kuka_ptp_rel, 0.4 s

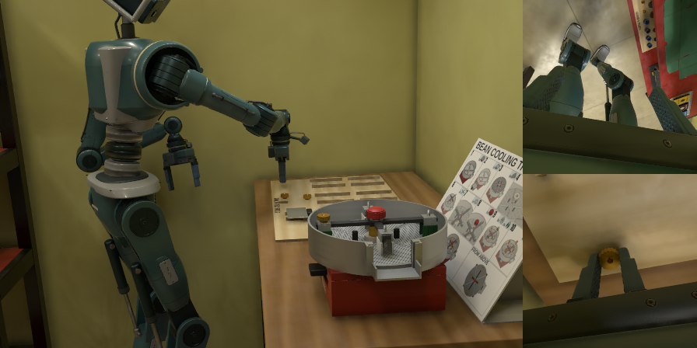R joints 60 2 -74 54 -123 84 80, 529 -6 41, 0 -1 -100, -50 -87 1, 25. L joints -22 14 -12 135 22 -105 50, 227 156 37, 0 -24 -97, 44 -87 22, 110. Torso joints 486. Base. Camera -549 -1676 549, 50 83 -24, 85 -52 -5

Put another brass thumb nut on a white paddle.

R: PTP_REL {A1 5.29, A2 2.66, A3 2.56, A4 8.49, A5 3.43, A6 8.57, A7 3.65}
R: GRIP(14.2)
